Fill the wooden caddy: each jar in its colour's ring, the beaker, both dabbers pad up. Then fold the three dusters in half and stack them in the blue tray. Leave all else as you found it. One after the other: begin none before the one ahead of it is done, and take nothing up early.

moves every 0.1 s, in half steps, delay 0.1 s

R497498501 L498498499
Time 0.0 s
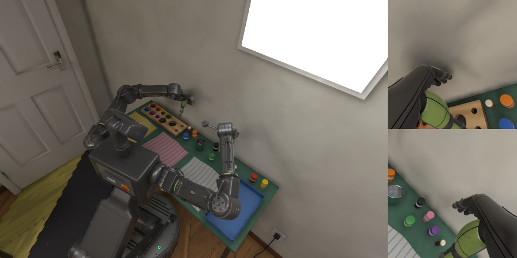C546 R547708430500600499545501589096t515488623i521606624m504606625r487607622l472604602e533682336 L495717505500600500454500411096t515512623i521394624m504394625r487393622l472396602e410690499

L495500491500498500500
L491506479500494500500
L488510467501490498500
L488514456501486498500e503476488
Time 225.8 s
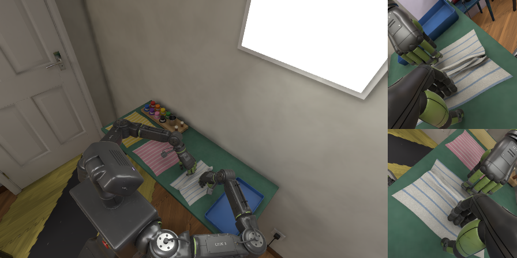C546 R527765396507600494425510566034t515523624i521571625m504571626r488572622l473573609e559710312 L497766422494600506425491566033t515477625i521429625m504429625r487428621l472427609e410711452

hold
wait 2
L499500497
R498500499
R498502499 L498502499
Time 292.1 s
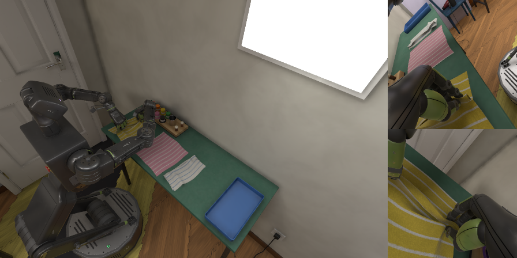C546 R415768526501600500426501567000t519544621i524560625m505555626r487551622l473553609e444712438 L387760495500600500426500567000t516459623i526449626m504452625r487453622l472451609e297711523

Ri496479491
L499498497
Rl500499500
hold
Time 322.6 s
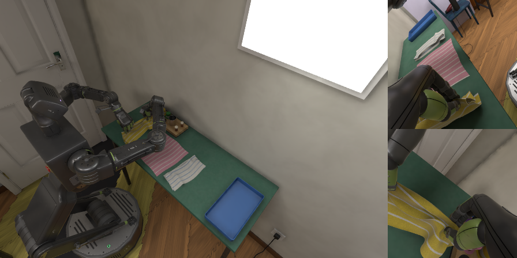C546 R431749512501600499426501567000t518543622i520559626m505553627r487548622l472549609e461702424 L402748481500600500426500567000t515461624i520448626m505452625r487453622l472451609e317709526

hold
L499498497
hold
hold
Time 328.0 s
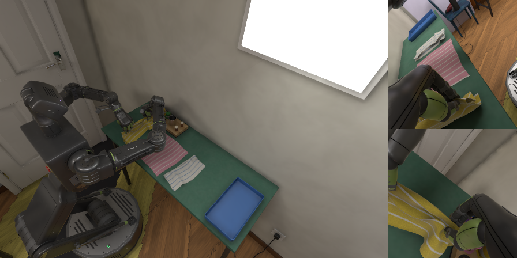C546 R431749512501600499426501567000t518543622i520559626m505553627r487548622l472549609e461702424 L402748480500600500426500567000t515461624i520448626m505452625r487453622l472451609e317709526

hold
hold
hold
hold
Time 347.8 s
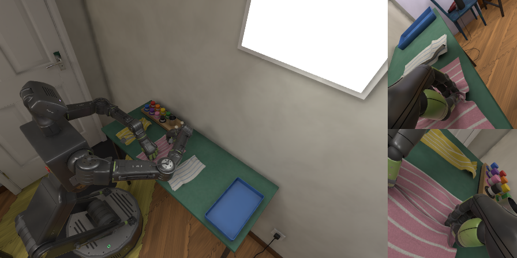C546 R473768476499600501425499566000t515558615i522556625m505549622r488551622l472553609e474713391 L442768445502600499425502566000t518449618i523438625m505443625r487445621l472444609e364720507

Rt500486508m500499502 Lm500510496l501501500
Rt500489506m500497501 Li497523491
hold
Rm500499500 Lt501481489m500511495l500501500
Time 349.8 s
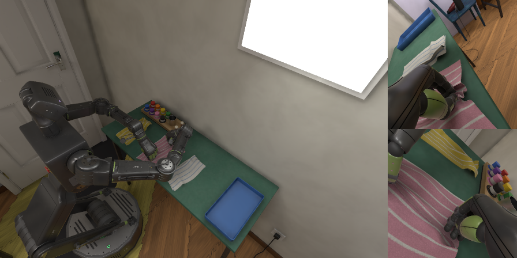C546 R474769475500600500424500566000t513572612i521546621m505539620r489543619l473549609e474713391 L442768444501600499425502566000t516448618i517437626m504446625r488447622l472446609e364720507

R500502500t506502499i500494497m500499500 L498510506t502486493i503522492m500507496
Rt505499501i500496498m500500501 Lt501489495i503520493m500506497
R498502499t502498502i498497499 Lt500490496
Rt502497503i498498500m500501501r499501500 L493510501t500491496i500519493
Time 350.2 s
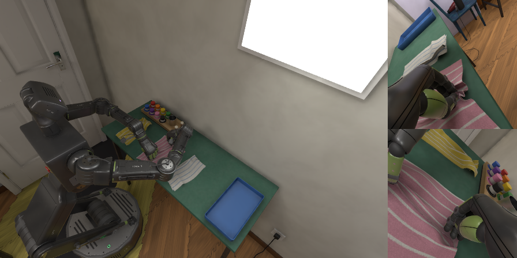C546 R474769476500600500424500566000t514571613i522546621m505539621r489544620l473549609e474713391 L442768445501600499425502566000t519448618i521437626m504447625r488448622l472446609e364720507

Rt503496503 Lt499492497i499519494l500501500
R497498501t504497502 L498498499500500500500t499492496
Rt503498502i499496499
Lr500501500
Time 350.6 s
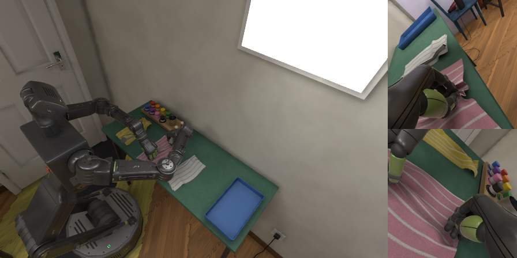C546 R474769476500600500425500566000t514571613i521547622m505540622r488545620l473549609e474713391 L443767445501600499425502566000t519448619i521437627m504448624r488448622l472447609e364720507

Ri499496498 Lt499491496
Ri499495498
Ri499495498
Rt503497502
R496500498i498496499 Lt499492496r500501499
hold
Rt503497502
Ri499496498
Rt503497502
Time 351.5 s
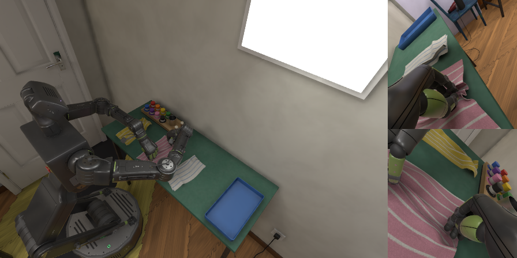C546 R474769476500600500424500566000t514571613i522547622m505540622r488545620l473549609e474712391 L442767445501600499425502566000t519448619i521437627m504448624r488449621l472447609e364720507

hold
hold
Rt503496503
Li499518494
hold
hold
Lt498493497
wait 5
R496494498
R496490498
R497486501
R497484501
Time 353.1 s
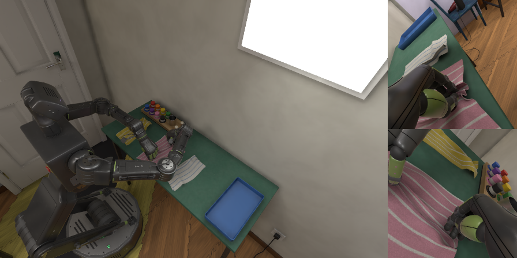C546 R474768475500600500424500565000t514571614i522548623m505540622r488545620l473549609e474712391 L442767445501600499425502566000t519448619i522437627m504448624r488450621l472447609e364720507

R498482499
R498482499m500501500l499500500
R498484499t502484507i499503500m499509502r499509502l497507501
R498486499t500466511i500519503m499526505r499521503l497520502
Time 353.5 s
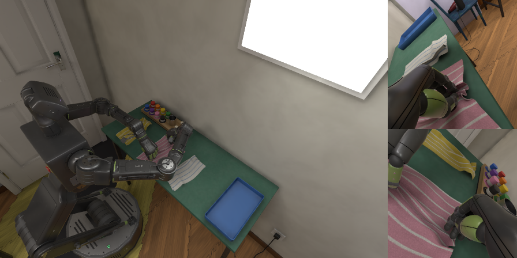C546 R474765475500600500424500566000t514571614i522548623m505540622r488545620l472550609e475711390 L442767445501600499425502566000t519448619i522437627m504448624r488450621l472447609e364720507

R497486501t499450511i500529503m499540506r498533502l500528501
R497488501t499444513i501526503m499536506r500523500
R498490499t495444515i502525504m498533507r502511499
R498490499i503527505r502506499l502507498
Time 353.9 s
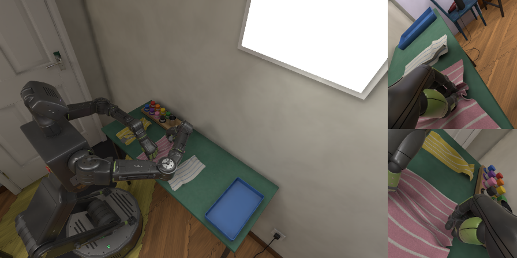C546 R474763476500600500424500565000t516569608i522548619m505543615r486576622l471577611e475710390 L442767445501600499425502566000t519448619i522437627m504448624r488450621l472447609e364720507

Rt494448516i503529505m497533510
R497494501t498459509i502523502m499517503r500504500
R497494501t503486501i499509500m500508500
Ri498504500
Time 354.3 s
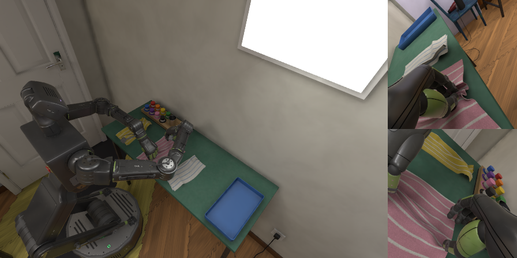C546 R474761476500600500424500566046t511517625i525578624m502575625r488581622l473582609e475710390 L442767445501600499425502566000t519448619i522437627m504448624r488450621l472447609e364720507

R496496498t502498500
R496494498t501500500i498500501m501501501
hold
hold
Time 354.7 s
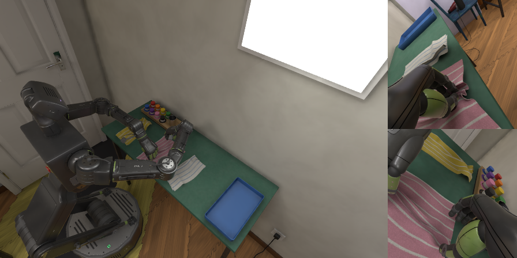C546 R474761475500600500425500566053t514513625i522581625m503580625r488581622l473583609e475709390 L442767445501600499425502566000t519448619i522437627m504448624r488450621l472447609e364720507

Rt501500499i499499500m501500500
hold
Rt501505500i500495500m500494500r500495500l500495500
R497502497i500495500m500495500
R497506492i500495500m500495500r500495500l500495500
R497508488t500501500i500499500m500499500r500496500l500497500
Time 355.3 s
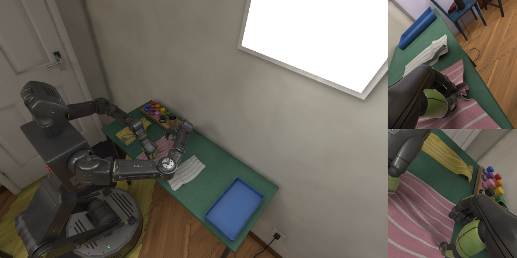C546 R474761475500600500425500566044t515517625i521576625m504576626r488577622l473578609e475710389 L442767445501600499425502566000t519448619i522437627m504448624r488450621l472447609e364720507

R494512489t501510498i500495499m500497499
R495514491t500503500i500498500m500498500
R498514495t501511498i500494499m500496499
R498512499t499497500i500501500m500500501
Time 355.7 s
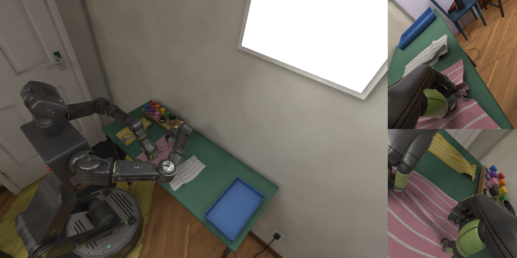C546 R473765473500600500424500566034t516524624i521572625m504572625r488573622l473576609e475711387 L442767445501600499425502566000t519448619i522437627m504448624r488450621l472447609e364720507

R496508500m500501500
R496504498
R498500499t500497501i500501501
hold
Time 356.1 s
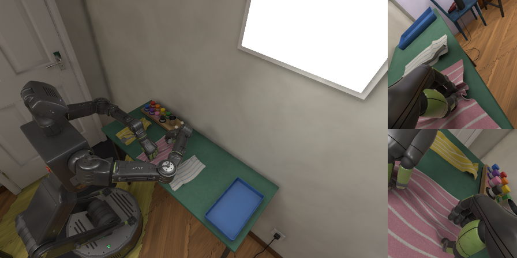C546 R473766473500600500424500566037t515521624i521573625m504573625r488573622l473576609e475712388 L442767445501600499425502566000t519448619i522437627m504448624r488450621l472447609e364720507

hold
hold
R498500499
R498504499
R498506499
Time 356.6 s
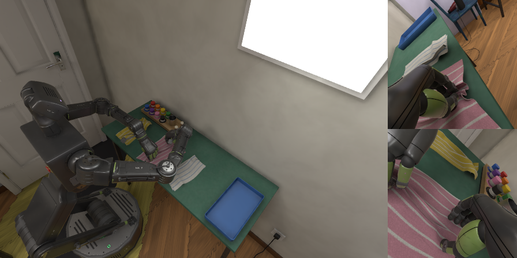C546 R473767473500600500424500566038t515520625i521573626m504573625r488573622l473576609e475712388 L442767445501600499425502566000t519448619i522437627m504448624r488450621l472447609e364720507

R497506501
R497506501
R496506498
R496508498t499501500
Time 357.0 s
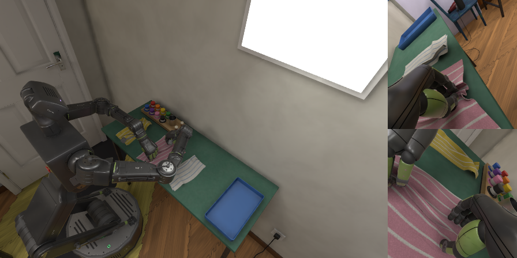C546 R473768473500600500425500566039t515520625i521573626m504573625r488573622l473576609e475713388 L442767445501600499425502566000t519448619i522437627m504448624r488450621l472447609e364720507

hold
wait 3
Rt500506500i500494500m500495500r500494500l500495500
R498508499498500499500
Ri500493500m500495500r500494500l500495500
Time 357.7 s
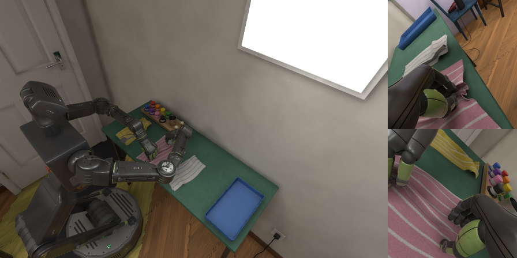C546 R473768473501600500425501566036t515521625i521572626m504570625r488569622l473572609e475713388 L442767445501600499425502566000t519448619i522437627m504448624r488450621l472447609e364720507

Rt500501499i500497499m500495500r500494500l500495500
Rm500495500r500494500l500495500
Rm500495500r500494500l500495500
Ri500499500m500495500r500494500l500495500
